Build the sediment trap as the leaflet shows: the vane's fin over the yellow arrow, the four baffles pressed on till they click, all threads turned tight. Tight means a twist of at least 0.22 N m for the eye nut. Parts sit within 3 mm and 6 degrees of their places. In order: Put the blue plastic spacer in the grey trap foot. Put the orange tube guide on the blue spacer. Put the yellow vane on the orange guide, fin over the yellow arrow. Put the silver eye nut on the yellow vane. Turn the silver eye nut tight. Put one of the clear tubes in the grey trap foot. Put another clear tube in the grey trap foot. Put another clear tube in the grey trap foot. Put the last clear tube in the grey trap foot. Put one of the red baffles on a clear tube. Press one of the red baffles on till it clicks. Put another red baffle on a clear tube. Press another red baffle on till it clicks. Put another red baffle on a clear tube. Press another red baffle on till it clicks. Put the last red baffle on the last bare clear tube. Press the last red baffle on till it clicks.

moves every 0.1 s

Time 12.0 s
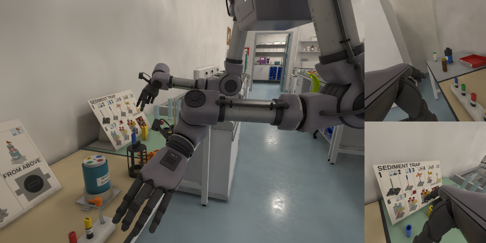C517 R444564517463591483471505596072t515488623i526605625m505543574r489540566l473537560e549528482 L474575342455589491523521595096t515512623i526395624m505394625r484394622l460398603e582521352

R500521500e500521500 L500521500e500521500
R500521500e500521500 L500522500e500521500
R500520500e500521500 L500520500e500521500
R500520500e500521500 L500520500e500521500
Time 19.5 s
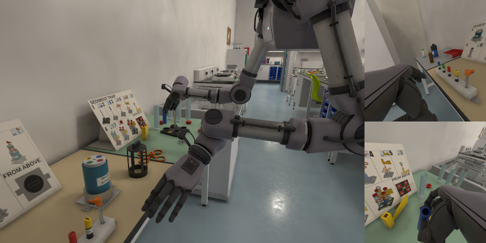C517 R476580557460591492497507600010t515528608i522560610m505545563r488542556l472539551e569540497 L486589368454589500541521588096t515512623i526395624m505394625r484394622l460398603e593537356

B479491472
hold
hold
hold
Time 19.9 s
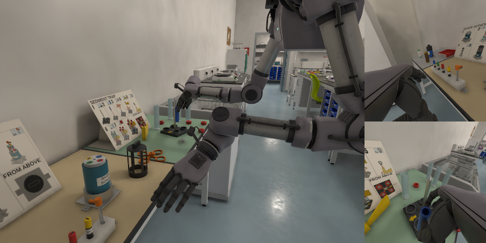C517 R489580562459591494502507600010t515528608i522560610m505545563r488542556l472539551e579540499 L489589373454589502546522586096t515512623i526395624m505394625r484394622l460398603e596537357

hold
hold
hold
hold
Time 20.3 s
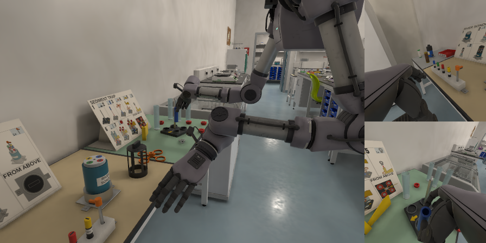C517 R488580562460591495502507600010t515528608i522560610m505545563r488542556l472539551e578540499 L489589373454589502546521586096t515512623i526395624m505394625r484394622l460398603e596537357

R500497501
R501494503500501500500
R502486506500502499500
R505479510500504499500
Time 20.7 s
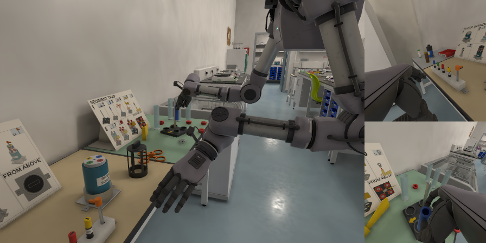C517 R489576564460592495504507600010t515528608i522560610m505545563r488542556l472539551e578540500 L489589373454589502546521586096t515512623i526395624m505394625r484394622l460398603e596537357

R507469514499505498500
R510462516499506498500
R509456518500506499500
R508454519500506499500
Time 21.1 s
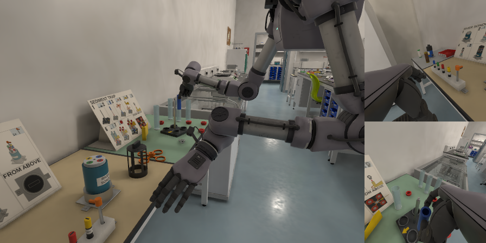C517 R493560571461592498513507599010t515528608i522560610m505545563r488542556l472539551e578538507 L489589373454589502546521586096t515512623i526395624m505394625r484394622l460398603e596537357

R501457521500505499500
R494461523500505500500
R487472523500504501500
R484483520501503501500
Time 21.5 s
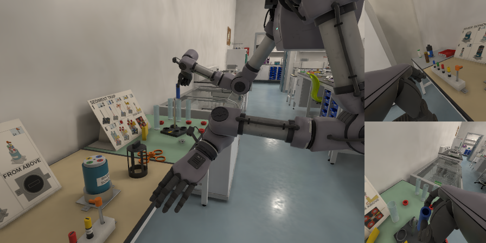C517 R490546580461592501519507598010t515528608i522560610m505545563r488542556l472539551e571532515 L489589373454589502546521586096t515512623i526395624m505394625r484394622l460398603e596537357

R486494516501502501500
R488501511501502501500
R494505506
R496505502
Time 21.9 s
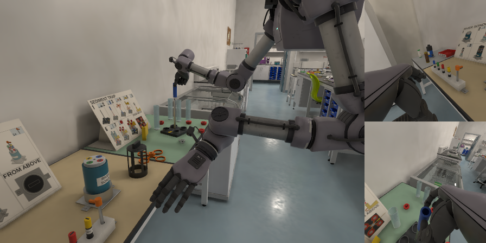C517 R486546584460592502521507598010t515528608i522560610m505545563r488542556l472539551e565529517 L489589373454589502546521586096t515512623i526395624m505394625r484394622l460398603e596537357

Rt502508498i499491495m500500499r500501500l500501499
hold
hold
R499501501
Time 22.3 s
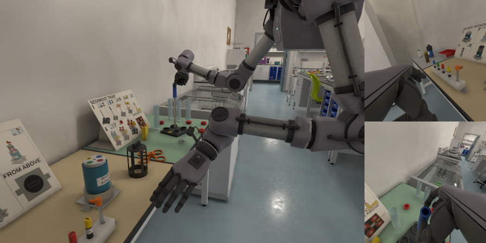C517 R486547584460591503521507598010t516528608i522560610m505545562r488543556l472540550e565529517 L489589373454589502546521586096t515512623i526395624m505394625r484394622l460398603e596537357

R498503501
R499505501
R500507500
R501509500
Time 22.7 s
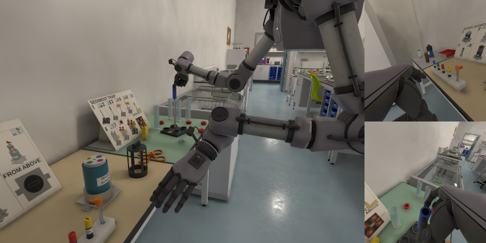C517 R485549585460592503521507598010t516528608i522560610m505545562r488543556l472540550e565529516 L489589373454589502546521586096t515512623i526395624m505394625r484394622l460398603e596537357

R500510499501500501500
R500512499
R500513499
R500509500
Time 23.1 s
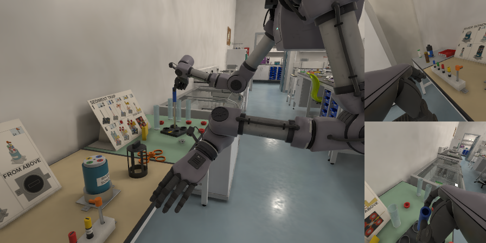C517 R485554585459591503521506598010t516528608i522560610m505545562r488543556l472540550e566530515 L489589373454589502546521586096t515512623i526395624m505394625r484394622l460398603e596537357

hold
hold
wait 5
R499513500
R499528500
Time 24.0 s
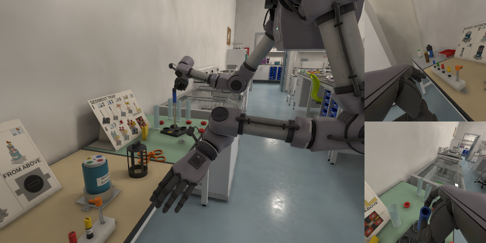C517 R485556585459591503521506598010t516528608i522560610m505545562r488543556l472540550e567530515 L489589373454589502546521586096t515512623i526395624m505394625r484394622l460398603e596537357

R500543499
R501551500
R500557500
R500556500
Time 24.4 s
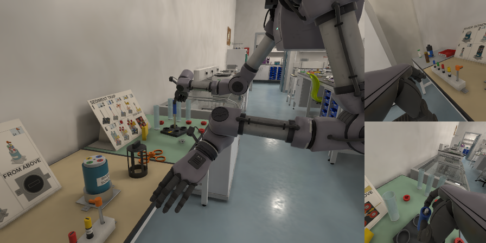C517 R485576585459591503521506598010t515527608i522560610m505545562r488543556l472540550e567532511 L489589373454589502546521586096t515512623i526395624m505394625r484394622l460398603e596537357

R500553500
R500548500
R499537499
R499526499
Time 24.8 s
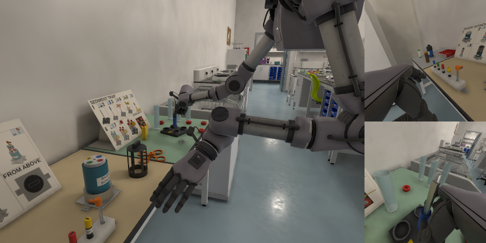C517 R485596584459591503521506598010t515528608i522560610m505545562r488543556l472540550e562531510 L489589373454589502546521586096t515512623i526395624m505394625r484394622l460398603e596537357

R499516500
R500510500
hold
R499501500
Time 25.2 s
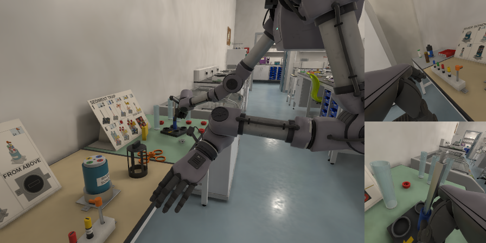C517 R485601584459591503521506598010t515528608i522560610m505545562r488543556l472540550e560529510 L489589373454589502546521586096t515512623i526395624m505394625r484394622l460398603e596537357

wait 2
R499501500t502506498i500493496
Rt501502500i500497499
R500501500t500499500i500501500
hold
R500501501t500499500i500501500
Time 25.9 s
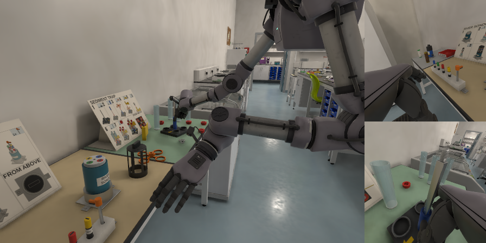C517 R485601584459591503521506598012t515526608i522562610m505545562r488543556l472540550e560529510 L489589373454589502546521586096t515512623i526395624m505394625r484394622l460398603e596537357

Rt500499500i500501500
Rt500496500i500503500
Rt500493501i501509500m500499503r500499503l500499503
R500500500t500493501i501509500m500499506r500498506l500499504
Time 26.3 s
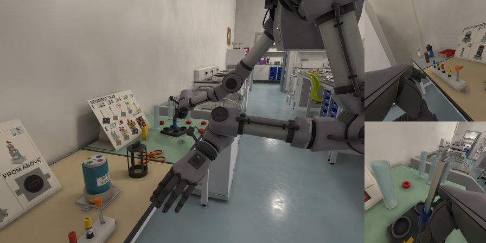C517 R485602585459591503521506598020t515521609i523567610m505544564r488542558l472540552e559529510 L489589373454589502546521586096t515512623i526395624m505394625r484394622l460398603e596537357

Rt500498500m500500507r500497507l500499505
Rt500501499i500502500m500500506r500499506l500499505
R503493500t500503499m500500506l500499504
R508484499t500500499i500501500r500500503l500499504
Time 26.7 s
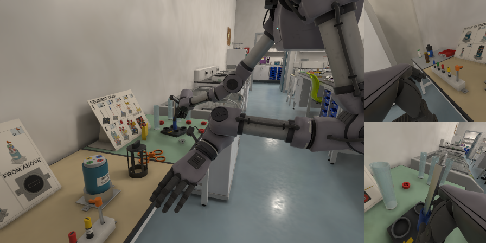C517 R486599585459591504521506598021t515521608i523571610m505544572r489541565l473538558e560529510 L489589373454589502546521586096t515512623i526395624m505394625r484394622l460398603e596537357

R513484492t500499500i500502500m500500503
R516492482500500501500
R520501469500499502500
R524507460
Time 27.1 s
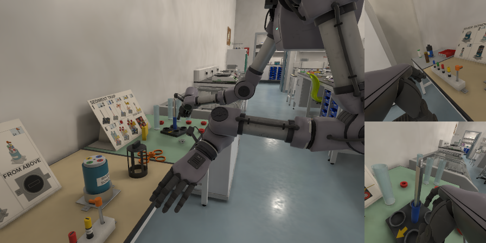C517 R493597576457590504520506598024t515520608i523573610m505544574r489540566l473538560e573537506 L489589373454589502546521586096t515512623i526395624m505394625r484394622l460398603e596537357

R526511456500499502500
R525513455
R525513455500499502500
R525513454500499503500
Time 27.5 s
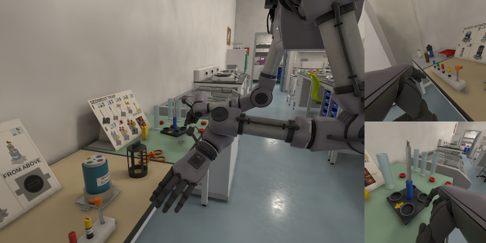C517 R504601557455589503519506598024t515520608i523573610m505544574r489540566l473538560e589543493 L489589373454589502546521586096t515512623i526395624m505394625r484394622l460398603e596537357

R525512454499498504500
R524509454499498504500
R523508456500498504500
R523509457500498503500
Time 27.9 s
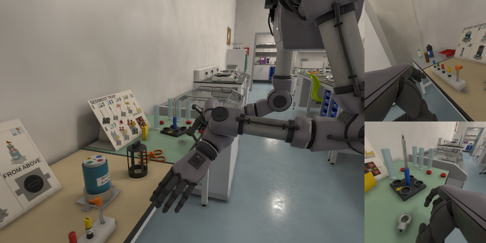C517 R513605538451587502517507598024t515520608i523573610m505544574r489540566l473538560e603545478 L489589373454589502546521586096t515512623i526395624m505394625r484394622l460398603e596537357

R521510462500498503500
R518510469
R511507481
hold
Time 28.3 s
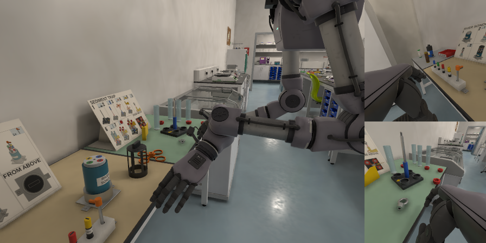C517 R520608527449586502515507599024t515520608i523573610m505544574r489540566l473538560e610544467 L489589373454589502546521586096t515512623i526395624m505394625r484394622l460398603e596537357

hold
hold
B501500501
B506504508
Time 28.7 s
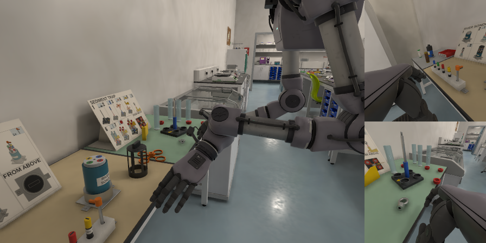C517 R519608527449586501515507599024t515520608i523573610m505544574r489540566l473538560e610543467 L489589373454589502545521586096t515512623i526395624m505394625r484394622l460398603e596537357

R499500500 B517511523
B529519541
B539526556
B544530563
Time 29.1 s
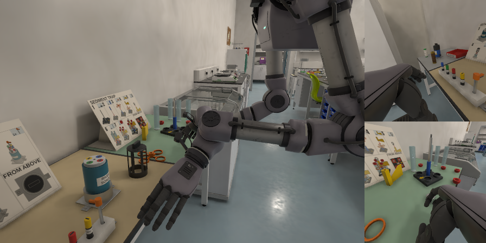C517 R492608513449586495502507600024t515520608i523573610m505544574r489540566l473538560e594543465 L481589357454589496534521591096t515512623i526395624m505394625r484394622l460398603e591537354

B543529560
B537525552
B526517537
B512508518
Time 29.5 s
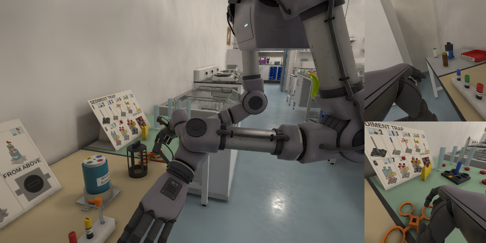C517 R464608494450586488489507599024t515520608i523573610m505544574r489540566l473538560e569544460 L474588337455589490522521595096t515512623i526395624m505394625r484394622l460398603e583537349

hold
hold
hold
hold
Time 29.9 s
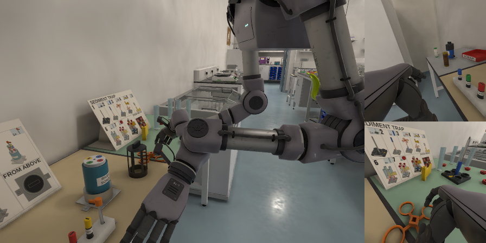C517 R465608494450586488489507599024t515520608i523573610m505544574r489540566l473538560e569543460 L475589338455589490522521595096t515512623i526395624m505394625r484394622l460398603e583537349

hold
hold
hold
R499501500
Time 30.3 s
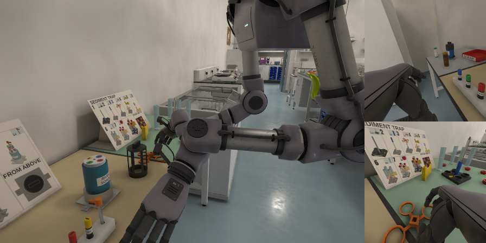C517 R465608494450586488489507599024t515520608i523573610m505544574r489540566l473538560e569543460 L475589338455589490522521595096t515512623i526395624m505394625r484394622l460398603e583537349

R499502500
R499502500
hold
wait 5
R501501500
